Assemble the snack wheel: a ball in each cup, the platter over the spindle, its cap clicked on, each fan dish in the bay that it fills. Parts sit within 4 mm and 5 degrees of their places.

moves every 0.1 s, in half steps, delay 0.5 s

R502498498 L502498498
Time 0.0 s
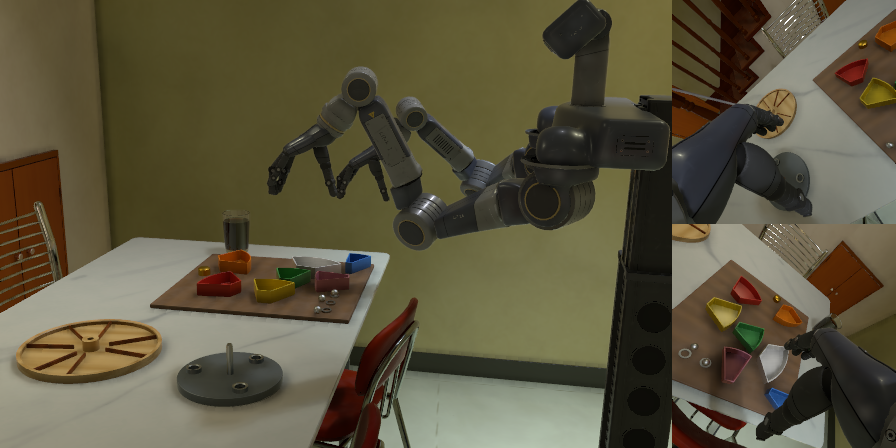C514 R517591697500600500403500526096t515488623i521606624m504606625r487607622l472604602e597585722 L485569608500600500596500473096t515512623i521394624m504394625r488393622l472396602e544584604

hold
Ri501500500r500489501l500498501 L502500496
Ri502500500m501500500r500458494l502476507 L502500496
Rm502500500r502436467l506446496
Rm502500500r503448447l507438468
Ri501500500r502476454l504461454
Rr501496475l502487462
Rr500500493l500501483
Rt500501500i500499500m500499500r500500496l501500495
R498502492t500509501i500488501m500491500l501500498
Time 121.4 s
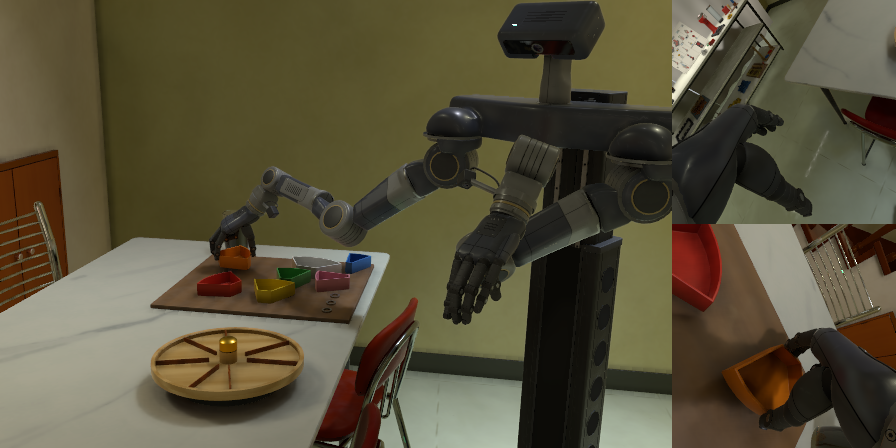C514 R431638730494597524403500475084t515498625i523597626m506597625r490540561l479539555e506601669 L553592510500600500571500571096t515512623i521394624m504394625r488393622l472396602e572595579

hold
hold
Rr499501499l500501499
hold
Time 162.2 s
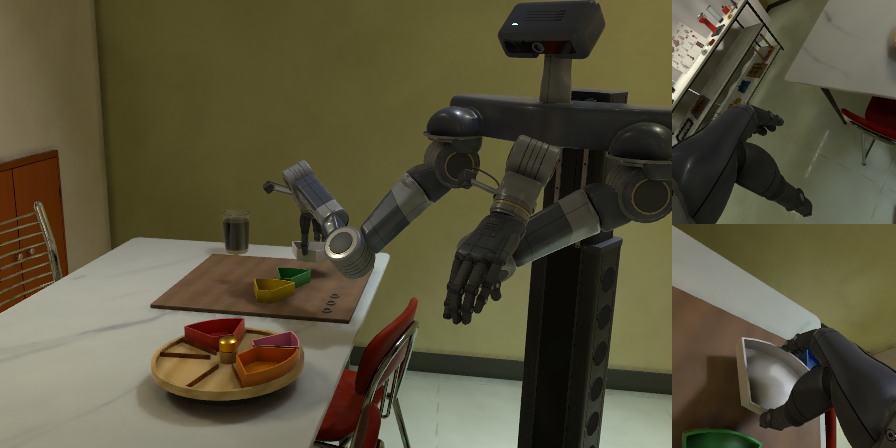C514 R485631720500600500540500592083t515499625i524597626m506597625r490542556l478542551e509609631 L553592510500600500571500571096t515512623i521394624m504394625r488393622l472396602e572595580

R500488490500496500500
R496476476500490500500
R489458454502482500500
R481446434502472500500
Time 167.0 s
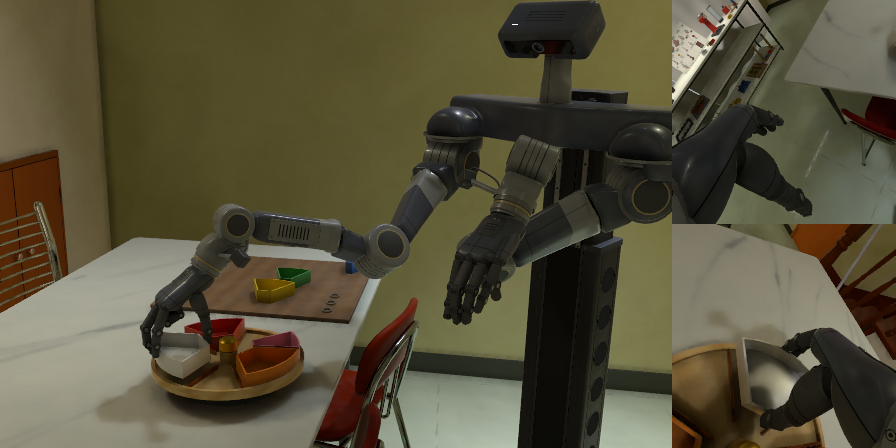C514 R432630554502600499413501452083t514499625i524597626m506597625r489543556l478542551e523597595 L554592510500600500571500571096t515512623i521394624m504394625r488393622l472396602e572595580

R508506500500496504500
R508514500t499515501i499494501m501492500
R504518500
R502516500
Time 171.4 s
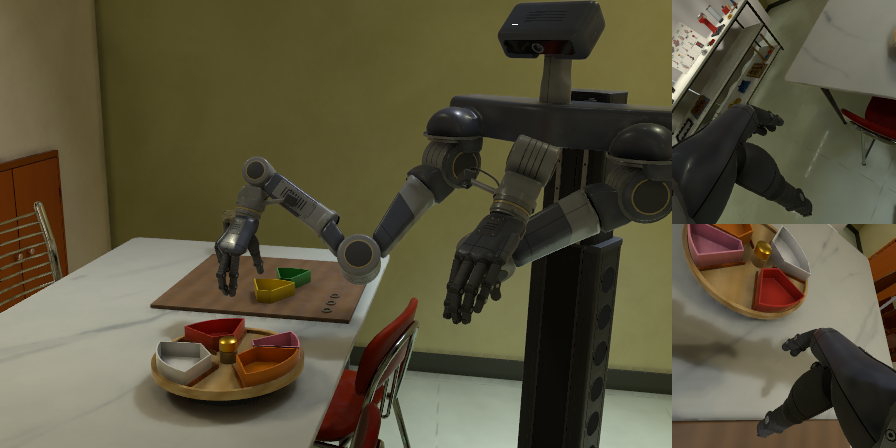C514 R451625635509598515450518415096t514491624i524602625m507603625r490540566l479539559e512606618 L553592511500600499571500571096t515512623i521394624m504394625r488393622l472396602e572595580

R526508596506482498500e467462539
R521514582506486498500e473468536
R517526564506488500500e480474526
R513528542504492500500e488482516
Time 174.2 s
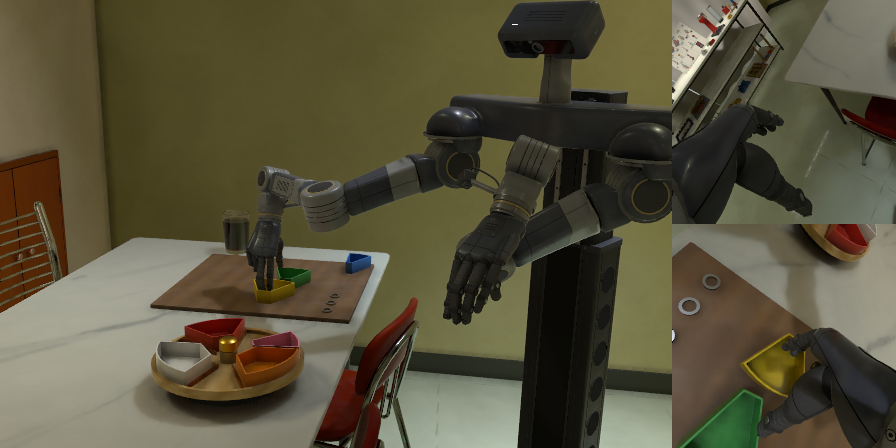C514 R462639678506596527477527407096t514491624i524602625m507602625r490540566l479539559e496581624 L553592510500600499571500571096t515512623i521394624m504394625r488393622l472396602e572595579

R502492500
R504484502
R504476502
R502472502
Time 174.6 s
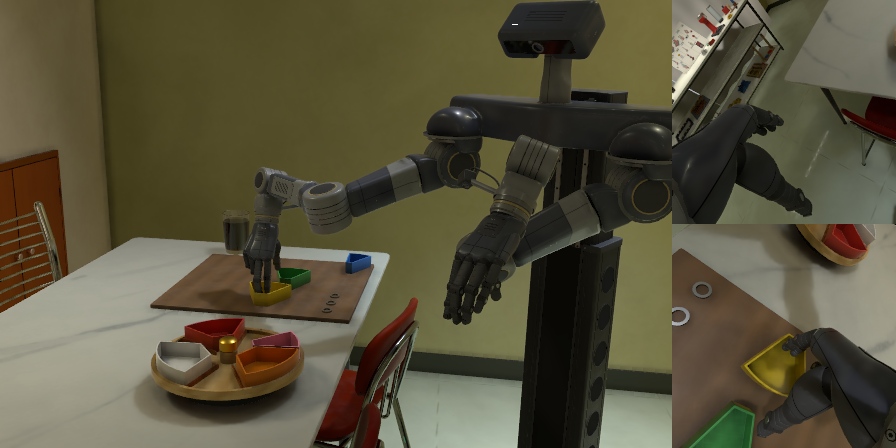C514 R461639673506596527477528407096t514491624i524602625m507602625r490540566l479539559e497581620 L553593510500600500571500571096t515512623i521394624m504394625r488393622l472396602e572595580

R502476502
R504486500
hold
hold
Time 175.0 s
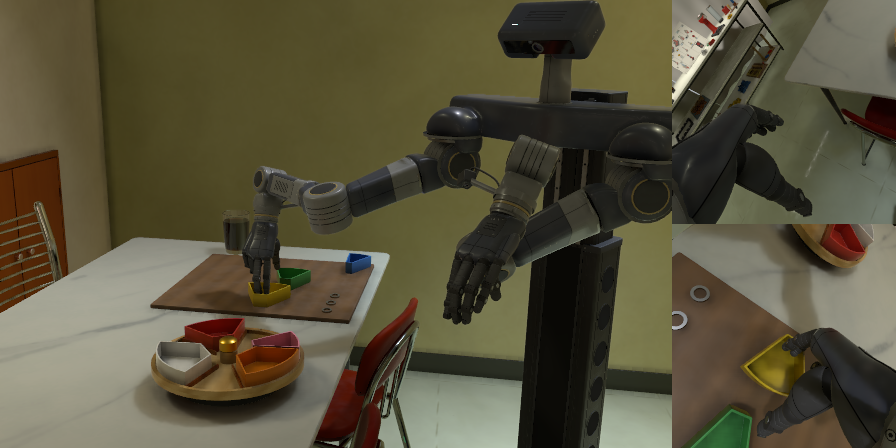C514 R461636672506596527477527407096t514491624i524602625m507602625r490540566l479539559e497580620 L553592510500600499571500571096t515512623i521394624m504394625r488393622l472396602e572595580

R500496498496498502500e494480502
R500494492490496502500e490474508
R498500486480496504500e488468514
R496508480472496506500e484464524
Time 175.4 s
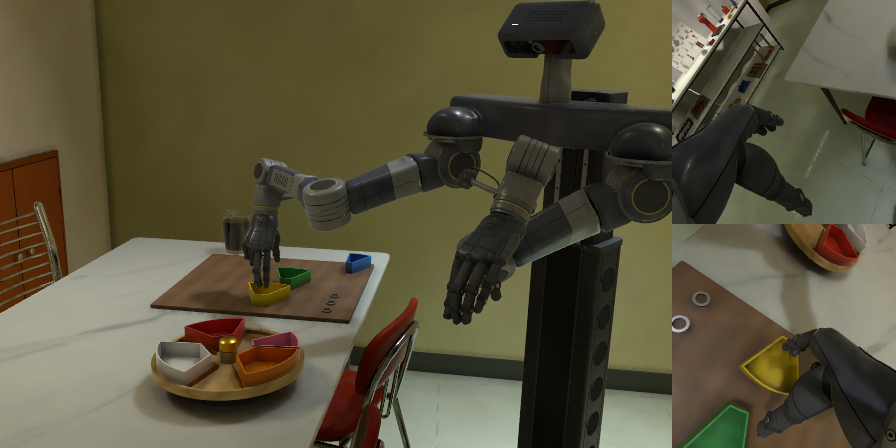C514 R461633672507596527476528407096t514491624i524602625m507602625r490540566l479539559e497579620 L554592510500600500571500571096t515512623i521394624m504394625r488393622l472396602e572595580

R496510480472494504500e485466530
R498510482476494504500
R498508488484496504500
R502506494492498502500
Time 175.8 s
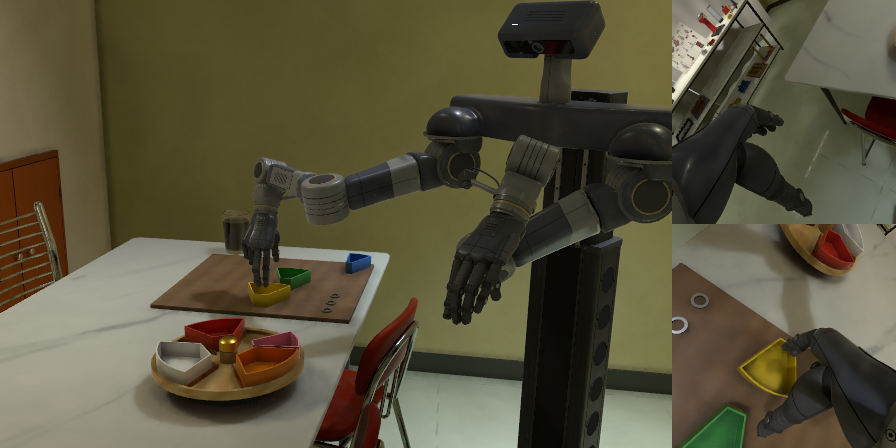C514 R460632671505598521478522405096t514491624i524602625m507602625r490540566l479539559e495574622 L553592510500600500571500571096t515512623i521394624m504394625r488393622l472396602e572595580

hold
hold
R502498500
hold
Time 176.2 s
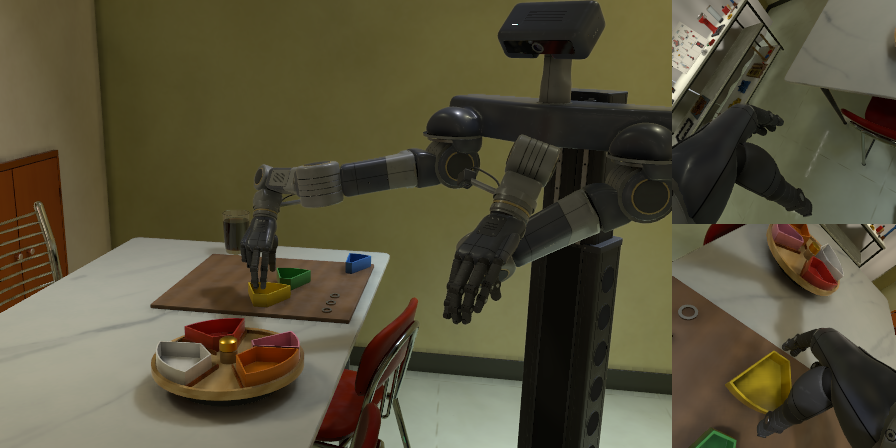C514 R458635666500600502481502402096t514491624i524602625m507602625r490540566l479539559e492570627 L553592510500600499571500571096t515512623i521394624m504394625r488393622l472396602e572595580

hold
R502504500500502500500
R504510500
R504520500
R502526500
R502522502
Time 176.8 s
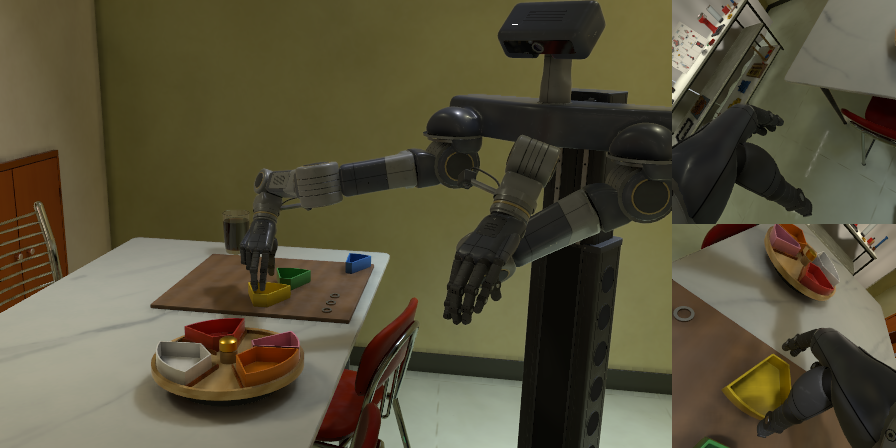C514 R458636666500600500482500402096t514491624i524602625m507602625r490540566l479539559e492570628 L553592510500600500571500571096t515512623i521394624m504394625r488393622l472396602e572595580

R502514500
hold
R504500500
hold
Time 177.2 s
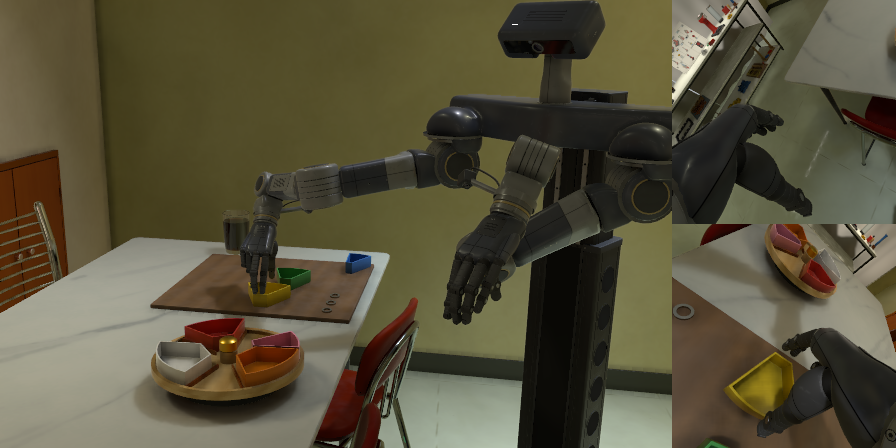C514 R458639666500600500481500402096t514491624i524602625m507602625r490540566l479539559e493573628 L554592510500600500571500571096t515512623i521394624m504394625r488393622l472396602e572595580

hold
Rt501505500i500496500m500495500
Rt501513500i500488500m500488500
Rt500507501i500494500m500499500
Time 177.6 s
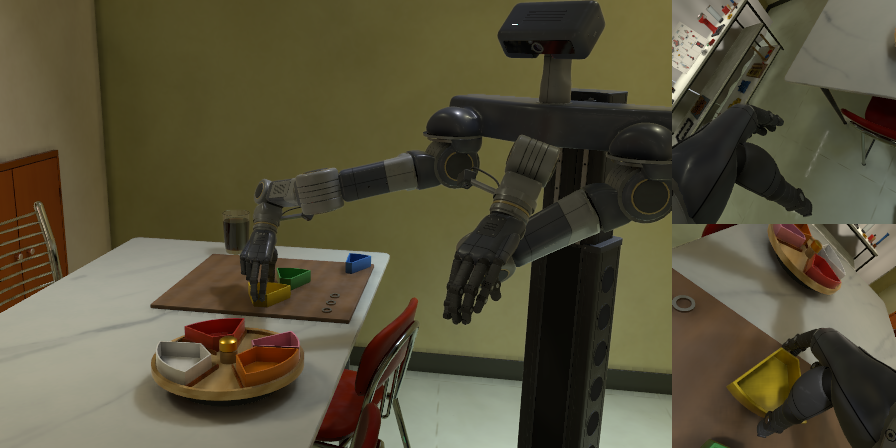C514 R458642666500600500481500402096t514491624i524602625m507602625r490540566l479539559e493574628 L553592510500600500571500571096t515512623i521394624m504394625r488393622l472396602e572595579

Rt500505501i500499500m500498500r500500499l500500499
Rt500512503i499498502m500497501r500500497l500500498
Rt501516502i499494502m500492500l501500497
Ri499492502r500500497l501501497
R502494500i500491501m500491500r500500497
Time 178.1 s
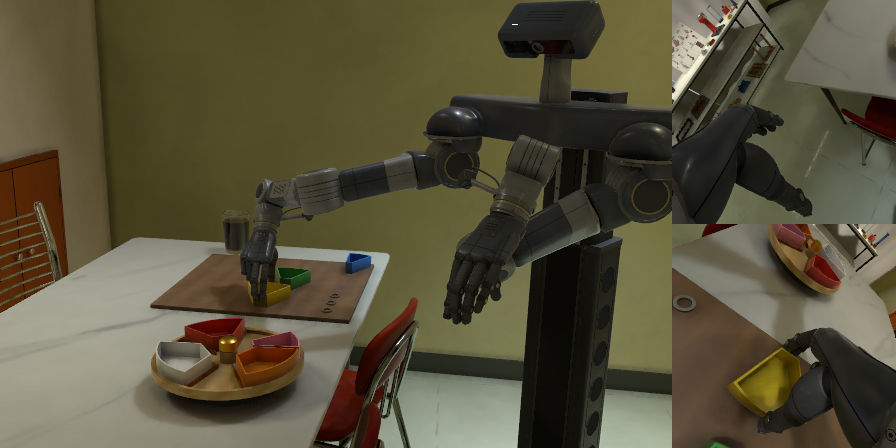C514 R458642666500600500481500402085t515496624i524596625m507596625r490540566l479539559e493574628 L553592510500600500571500571096t515512623i521394624m504394625r488393622l472396602e572595580

R502488500t500514501l501501498
R502478500r500500497l500500498
R504470498m499493500l500500498e498482496
R504468500r500501497l500500498e496478500
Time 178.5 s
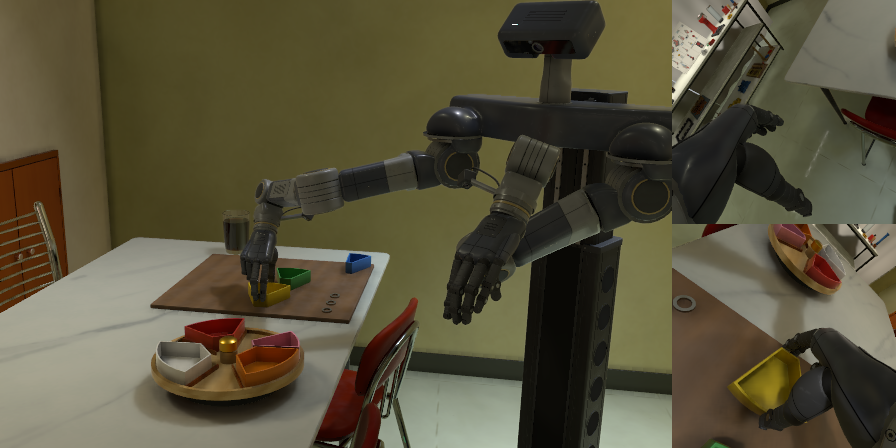C514 R458642666500600500481500402085t515498625i524598626m507598625r490540563l479539557e493574628 L554592510500600500571500571096t515512623i521394624m504394625r488393622l472396602e572595579

R502470500e496470500
R502476500m500493500r500501498l500501498e496472502
R502484500e498482502
Re498492504
